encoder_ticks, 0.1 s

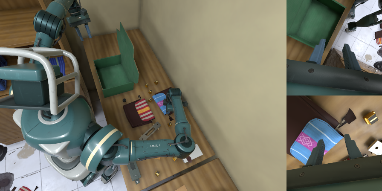R joints 85 53 -95 89 -96 78 97, 514 -304 61, 7 -1 -100, -86 -51 -5, 45. L joints 144 -6 138 77 42 101 33, 454 303 356, -13 -41 -90, -95 30 0, 41. Torso joints 414. Base. Camera -8 -375 965, 47 25 -85, 57 -81 8
3013,2649,965,3065,958,2936,3152,45,3686,1975,3618,2920,2525,3197,2429,41,414,0,0,2048

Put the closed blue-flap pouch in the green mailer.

3022,2582,957,3052,915,2988,3415,45,3686,1975,3618,2919,2526,3197,2429,41,414,0,0,2048
